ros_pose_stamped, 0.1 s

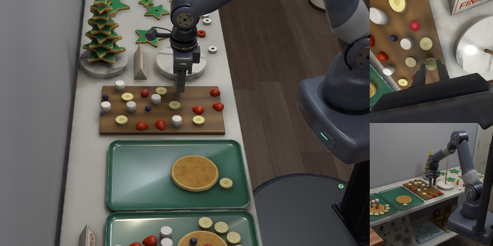R 488 -159 51, 0 0 -100, -33 -94 0, 29. Base. Camera 987 1022 1081, -30 -68 -68, -93 36 5
pose: {position: {x: 0.4882, y: -0.1590, z: 0.0513}, orientation: {x: -0.986, y: 0.167, z: 0.000, w: 0.001}}
gripper: {position: 0.0290}
base: {forward: 0.0000, left: 0.0000, turn_left: 0.000}

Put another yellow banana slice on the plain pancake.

pose: {position: {x: 0.4880, y: -0.1589, z: 0.0641}, orientation: {x: -0.986, y: 0.167, z: 0.000, w: 0.001}}
gripper: {position: 0.0287}
